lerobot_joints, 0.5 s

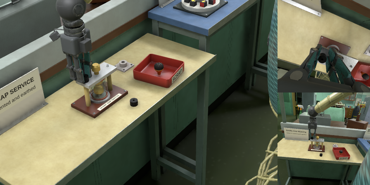R joints 119 0 47 87 128 54 73, 747 156 133, 1 1 -100, -17 -99 -1, 24. Torso joints 678. Base. Camera 11 1174 918, 38 -72 -58, -90 -43 -6
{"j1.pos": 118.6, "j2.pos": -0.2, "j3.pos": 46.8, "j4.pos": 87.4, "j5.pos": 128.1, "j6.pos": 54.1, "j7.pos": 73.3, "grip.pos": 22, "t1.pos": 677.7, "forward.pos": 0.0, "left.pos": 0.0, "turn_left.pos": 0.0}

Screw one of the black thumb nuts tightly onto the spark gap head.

{"j1.pos": 122.6, "j2.pos": -3.2, "j3.pos": 41.1, "j4.pos": 88.6, "j5.pos": 136.1, "j6.pos": 49.6, "j7.pos": 102.6, "grip.pos": 0, "t1.pos": 676.7, "forward.pos": 0.2, "left.pos": 0.0, "turn_left.pos": 0.0}
